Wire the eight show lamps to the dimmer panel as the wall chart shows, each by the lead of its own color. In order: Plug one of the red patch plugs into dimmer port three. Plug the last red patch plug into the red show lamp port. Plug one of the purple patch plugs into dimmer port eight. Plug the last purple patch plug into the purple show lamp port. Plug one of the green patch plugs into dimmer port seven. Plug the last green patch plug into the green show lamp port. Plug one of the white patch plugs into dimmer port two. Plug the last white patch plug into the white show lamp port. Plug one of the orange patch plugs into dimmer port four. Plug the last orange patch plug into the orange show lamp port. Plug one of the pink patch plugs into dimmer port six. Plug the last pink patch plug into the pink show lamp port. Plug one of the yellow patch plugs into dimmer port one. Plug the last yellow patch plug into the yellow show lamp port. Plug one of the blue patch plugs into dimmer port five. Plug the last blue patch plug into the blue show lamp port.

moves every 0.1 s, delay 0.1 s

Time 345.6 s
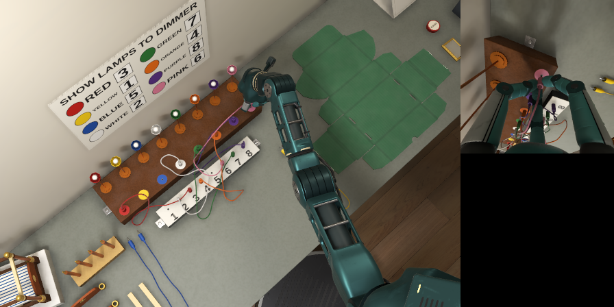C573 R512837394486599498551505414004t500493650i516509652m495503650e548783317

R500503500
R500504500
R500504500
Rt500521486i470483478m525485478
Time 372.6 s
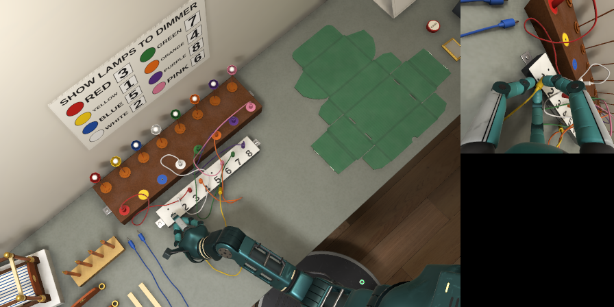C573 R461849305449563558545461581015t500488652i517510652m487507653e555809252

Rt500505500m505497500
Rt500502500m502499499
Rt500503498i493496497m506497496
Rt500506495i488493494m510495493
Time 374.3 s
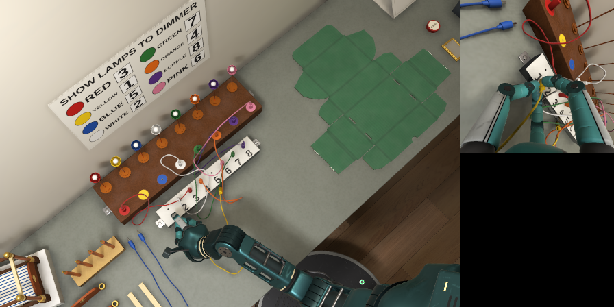C573 R461846305450564558545462581003t500496649i516509652m494504650e554809252

R497476503492506499500t501516490m526488481
R495472505484513498500t500518488i471484479m526485479
R493476507478519498500t500519487i470483478m527484477
R493485507475522497500t500518488i472484480m526485479
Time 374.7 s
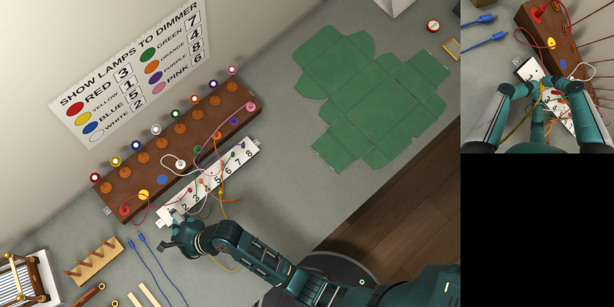C573 R460837306455571555551470581004t500495650i516509652m493504651e550807255

R494491507474523497500
R494494507474523497500t500519487i470483478m527484477
R494496507474522496500t500518488i472484480m526485479
R494497508474522496500t500519487i470483478m527484477
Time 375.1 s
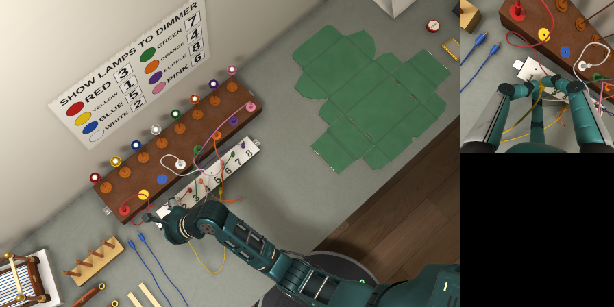C573 R458832308474589537575495566004t500496650i516509652m493504651e538801264

R494499509474522496500t500522484i467481474m530482473
R493502509474522496500t500519487i470483478m527484477
R492504510473522496500t500522484i467481474m530483473
R492507511474522496500t500525481i464479469m533481468
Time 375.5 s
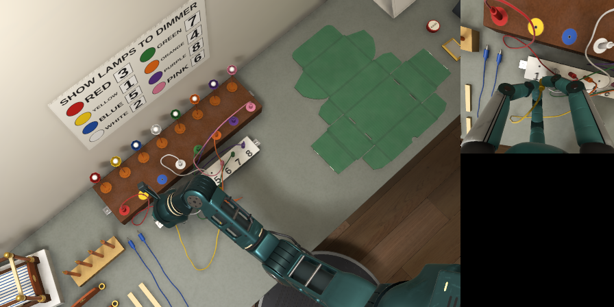C573 R456832311487599507592509539004t500496650i516509652m493504651e530793274

R492509510480517497500t500526480i463479467m534480466
R493512509486512498500
R495511507493506499500
R497508504i463479468
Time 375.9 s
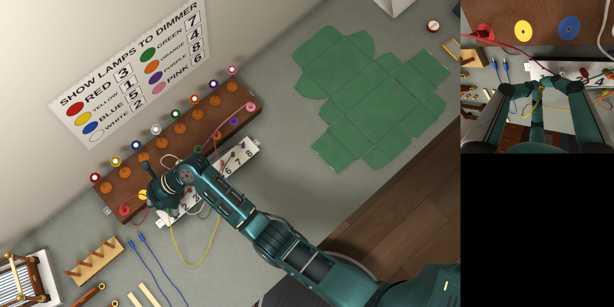C573 R453836314490597480599512512003t500496650i515509652m493504651e525784284

R499504501500501501500t500524482i465480470m533481469
Rt500519487i470483478m527484477
R500500500t500517488i472484480m525485479
hold
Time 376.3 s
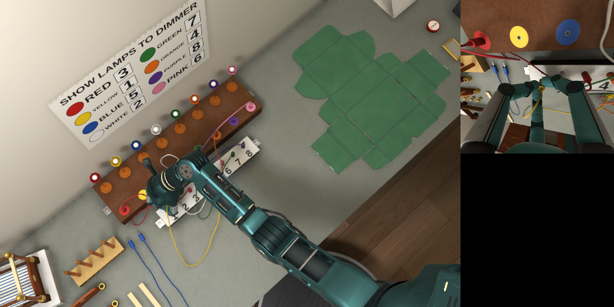C573 R452838315490597478599513509003t500496650i515509652m493504651e524783285

hold
hold
hold
R498499492502500498500
R497498484504500496500
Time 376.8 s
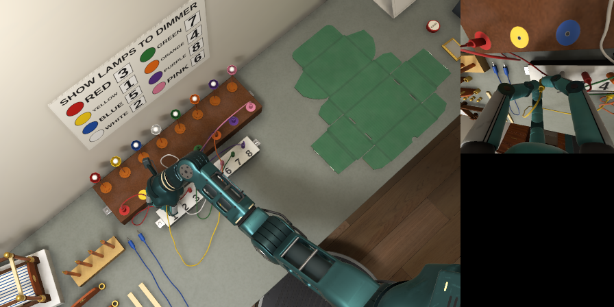C573 R452838315490597478599513509004t500496650i515509652m493504651e524783285

R498497482
R500496487501500498500
R501502493
R500508498
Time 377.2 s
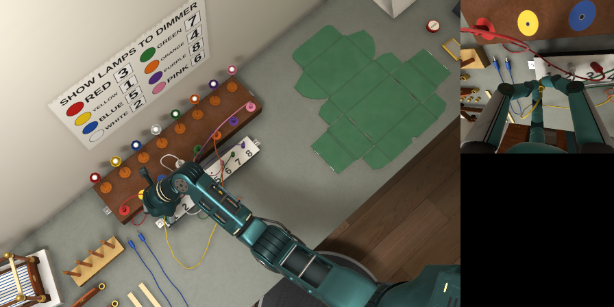C573 R451837309493598482599508509004t500496650i515509652m493504651e524786280

R500511500
R499509502
R499506506
R499503513
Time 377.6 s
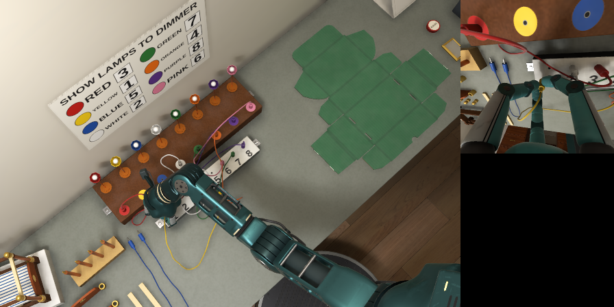C573 R451841309494598481599508509004t500496650i515509652m493504651e524786280

R498501520
R498500524
R497499524
R498500521
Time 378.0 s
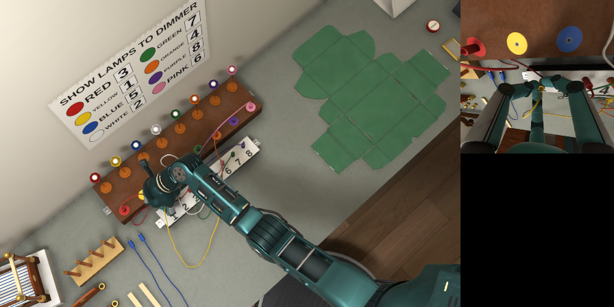C573 R450842317494598481599508509004t500496650i515509652m493504651e521780286

R498499513
R499497505
R500494495
R502493487
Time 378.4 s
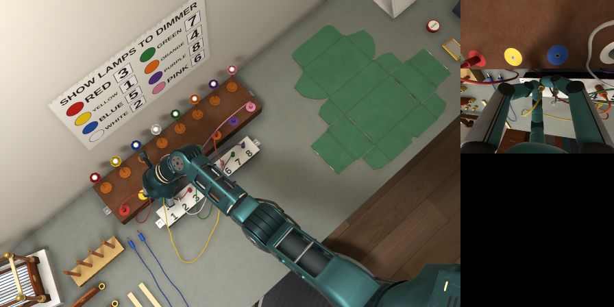C573 R450841322494598481599508509004t500496650i515509652m493504651e518773291

R503494481
R503497480
R502499487
hold
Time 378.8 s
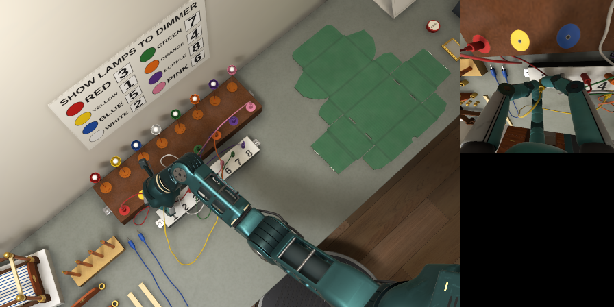C573 R451839315493598482599508509004t500496650i515509652m493504651e522781285

hold
hold
hold
hold
hold
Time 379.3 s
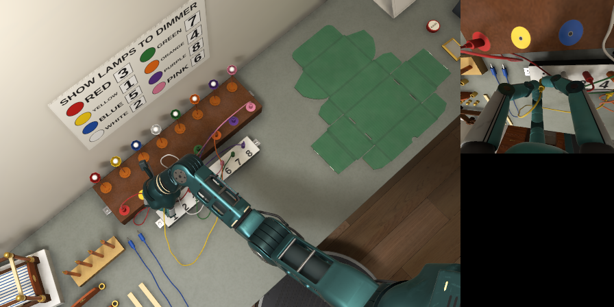C573 R451839315494598481599508509004t500496650i515509652m493504651e522782284

R500503498
R500506496
R500508496
R500506500
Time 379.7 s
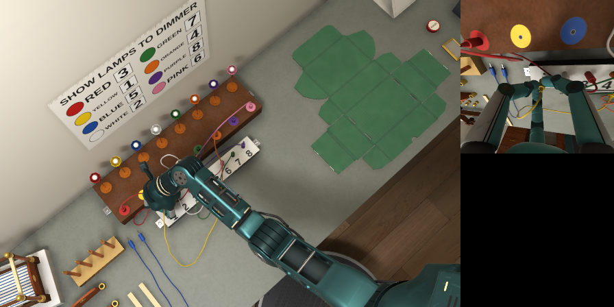C573 R451840314494598481599508509004t500496650i515509652m493504651e522782283

R501504507
R500501515
R500500520
R501500521
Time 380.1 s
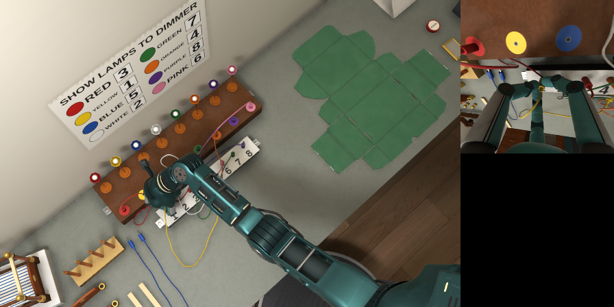C573 R451842317494598481599508509004t500496650i515509652m493504651e522780285

R501499514
R500497505
R500494495
R500492488
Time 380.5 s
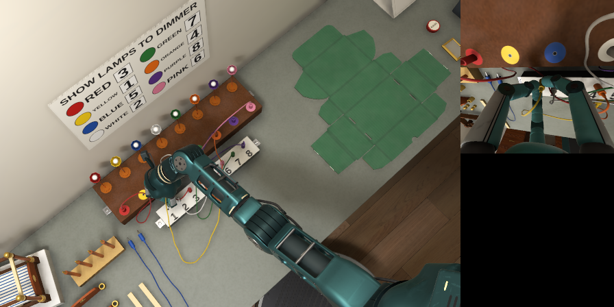C573 R451841322494598481599508509004t500496650i515509652m493504651e520775290

R500494481
R500497480
R500500487
R500500495
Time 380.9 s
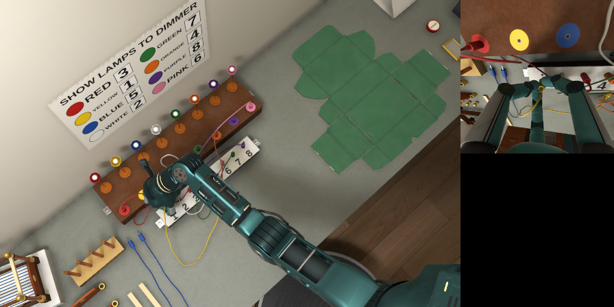C573 R451839315493598482599508509004t500496650i515509652m493504651e522781285

hold
hold
hold
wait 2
R499503502
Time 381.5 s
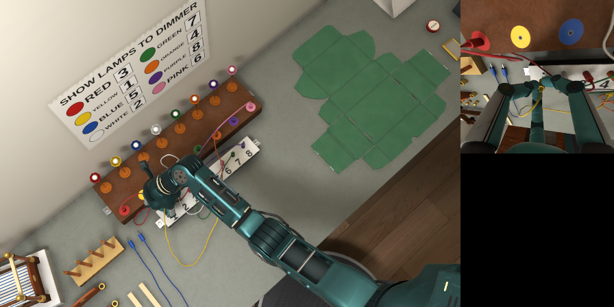C573 R451839314494598481599508509004t500496650i515509652m493504651e522782284

R499507503
R499508502
R500506499
R501503498
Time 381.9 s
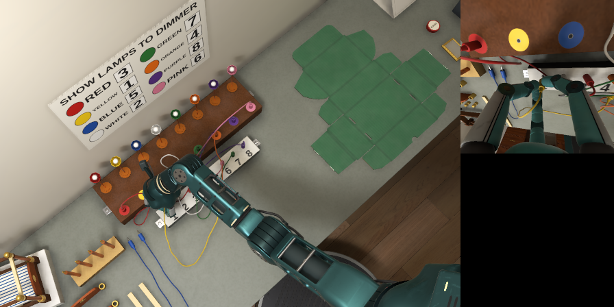C573 R451841315494598481599508509004t500496650i515509652m493504651e522781285

R502503497
R501502498
R501502499
R500503500
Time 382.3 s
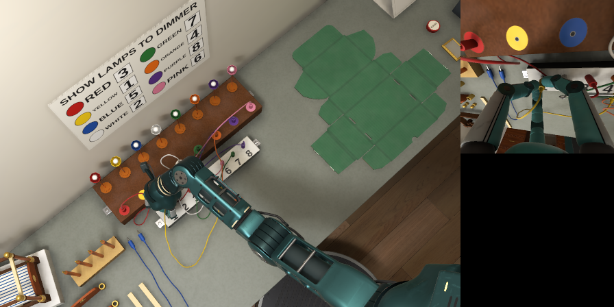C573 R451842314494598481599508509004t500496650i515509652m493504651e522782284

R500504500
R500504500t500521486i469482477m529483475
R500504500t500523483i466480472m532482471
Rt500526480i463479468m534480466
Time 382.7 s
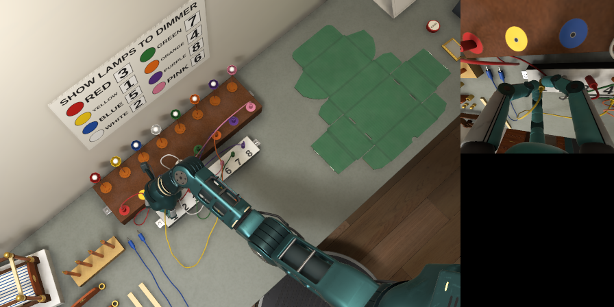C573 R451843315493598481599508509003t500496650i515509652m493504651e522782284

hold
hold
R500505499t500525481
R500508499m534480467
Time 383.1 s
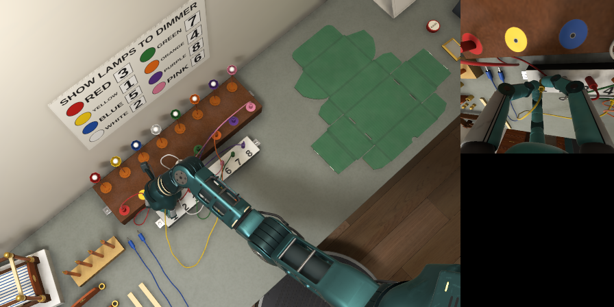C573 R451843315493598481599508509003t500496649i515509652m493504650e522782284

R500510499
R500511500
R501513499
R501514499i464479469
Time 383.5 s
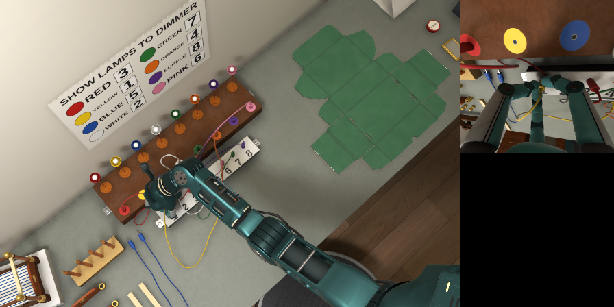C573 R451845315493598482599509509003t500496649i515509651m493504650e521781285

R501514499
hold
R501506499
R501502499
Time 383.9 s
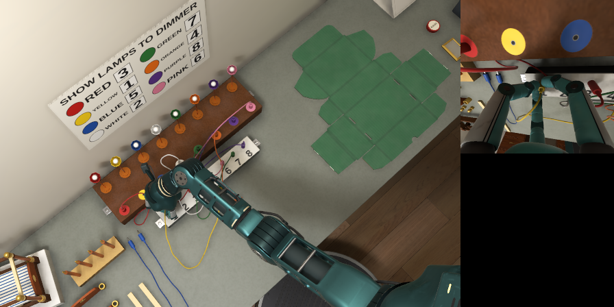C573 R451846315493598482599509509003t500496649i515509651m493504650e521780285

R501500499
R501498499
R501497499
Rt500521486i469482476m530483474
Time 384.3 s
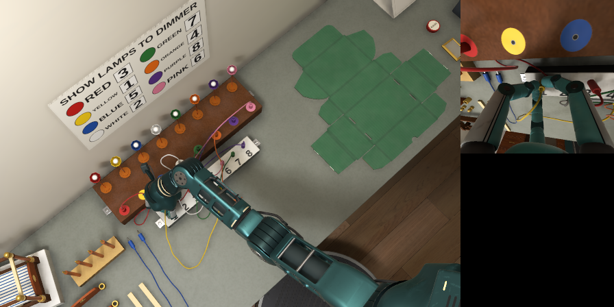C573 R451846315494598481599508509003t500496649i515509651m493504651e522782284

Rt500520486i469482477m529483475
R500498500t500523484i466481473m532482471
Rt500526480i463479468m534480466
hold
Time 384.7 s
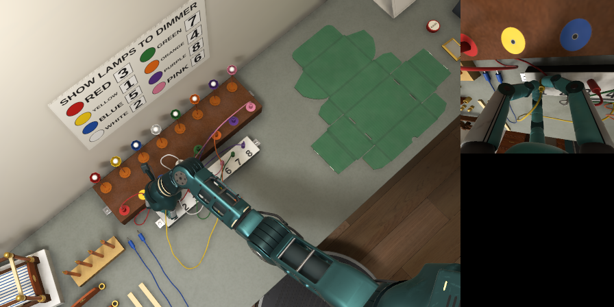C573 R451845315494598481599508509003t500496649i515509652m493504651e522782284

Rt500525481i464479469m534480467
Rt500517488i471483479m526485478
Rt500500498i486492493m507496494
Rt500487503i499499500m493504501
Rt500487503i500500501m491505502
Rt500489503m491505502
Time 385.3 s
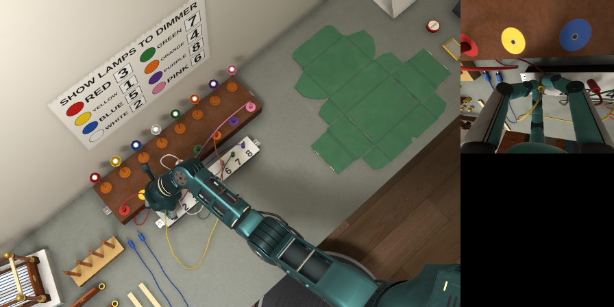C573 R451845315494598481599508509007t500493650i516509652m491505651e522781284

hold
Rm498501500
Ri499499499
R501497500
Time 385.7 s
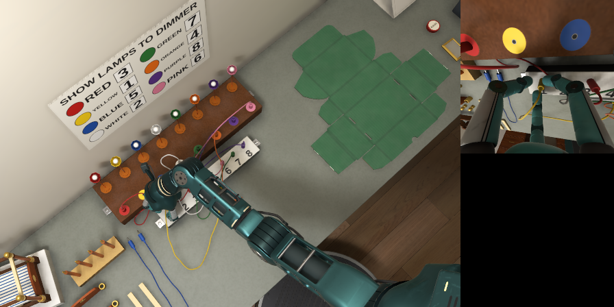C573 R451845315493598481599508509022t500482653i517510653m483510653e522781284

R501493500
R501487501m501500500
R502480501501499500500
R509470495502498499500
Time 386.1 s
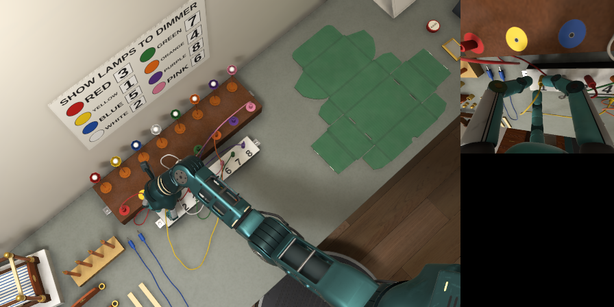C573 R451841315494598481599508509021t500482653i516509653m484509652e522782284

R517465488505497497500
R526472480514494492500
R532482474522492488500
R535493471528491486500
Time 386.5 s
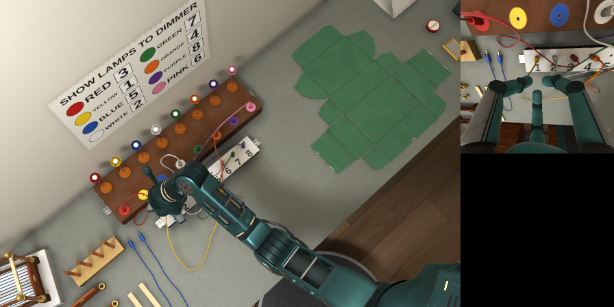C573 R459829310501600495599500516020t500482653i516509652m484509652e526788278

R536501471531492486500
R537508471533495488500
R536513472534498491500
R532517476529499494500
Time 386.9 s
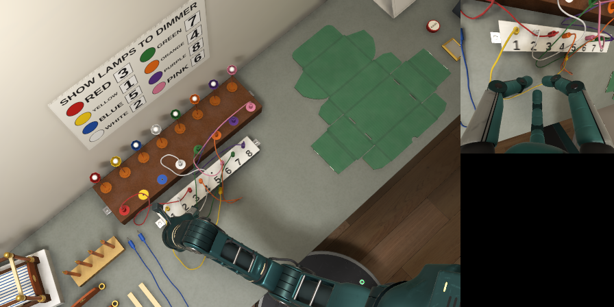C573 R474830299515591539595476519020t500482653i516509652m484509652e535801260

R525519482521500497500
R514517490512500499500
R506513496505500499500
hold
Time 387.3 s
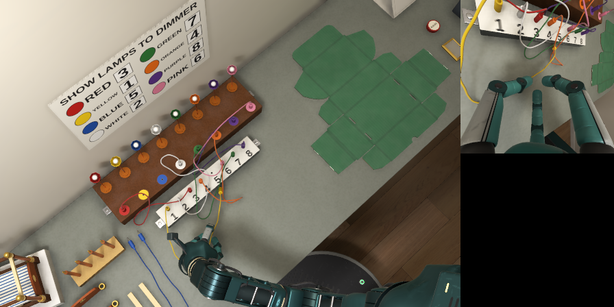C573 R483836294518577561594469512020t500482653i516509652m484509652e550808247

R500503500
hold
hold
hold
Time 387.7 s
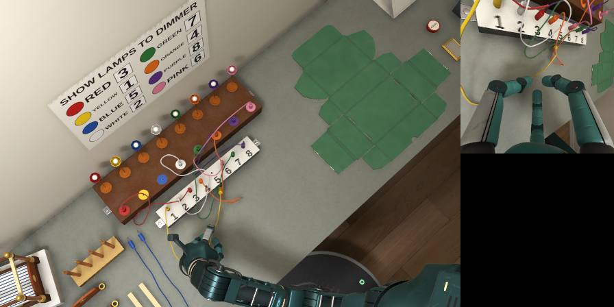C573 R483837294519577561594468511020t500482653i516509652m484509652e551808247

hold
hold
R503501507500498500500t500499500i501501500m499501500
R506503514500495500500
R508504518500494500500t500499500
